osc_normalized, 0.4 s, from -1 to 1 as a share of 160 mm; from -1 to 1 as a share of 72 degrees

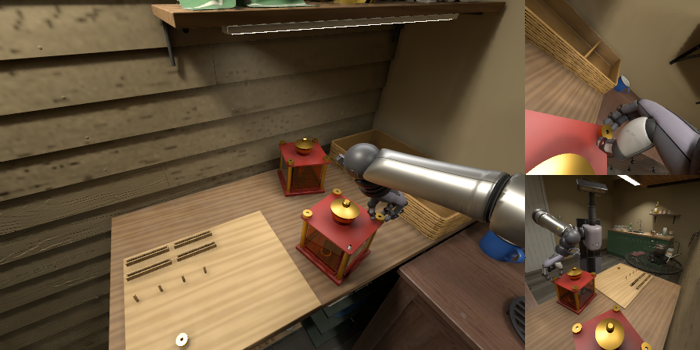R 529 -300 158, 0 0 -100, 8 -100 0, 18, tips 12 23 104, 20 54 105, 5 55 106, -9 37 46. Base. Camera 138 -4 592, 79 -2 -61, -2 -100 0

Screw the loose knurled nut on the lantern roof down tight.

[-0.002, -0.002, 0.000, 0.002, 0.002, 0.638, 0.24, 0.000, -0.034, 0.001, 0.000, 0.046, 0.001, 0.000, 0.048, -0.004, 0.002, -0.004, 0.015, 0.000, 0.000, 0.000]
